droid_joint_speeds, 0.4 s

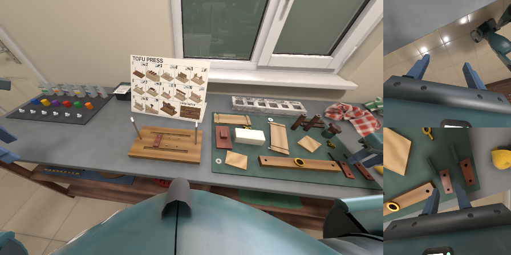R joints 117 105 -118 89 -96 87 8, 287 -623 70, 1 0 -100, -37 -93 -1, 36. L joints 114 90 -94 115 -81 108 -21, 329 429 221, -1 0 -100, -74 -67 1, 76. Torso joints 354. Base. Camera 109 -6 483, 69 -6 -72, -8 -100 0

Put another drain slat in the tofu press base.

[0.03, -0.03, -0.28, -0.03, 0.01, -0.23, 0.02, 0.67, 0.00, 0.00, 0.00, 0.00, 0.00, 0.01, 0.00, 0.31, -0.002, 0.000, 0.000, 0.000]
